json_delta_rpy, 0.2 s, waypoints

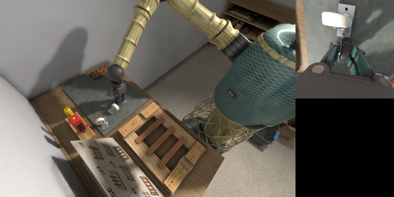R 766 -270 907, 1 0 -100, 42 -91 0, 26. Base. Camera 821 259 1652, -25 -52 -81, -94 33 8

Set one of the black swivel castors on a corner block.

{"arm": {"position": {"x": -6.3, "y": 9.1, "z": 42.2}, "rotation": {"roll": 0.0, "pitch": -0.1, "yaw": 0.0}, "grip": 0.00}}
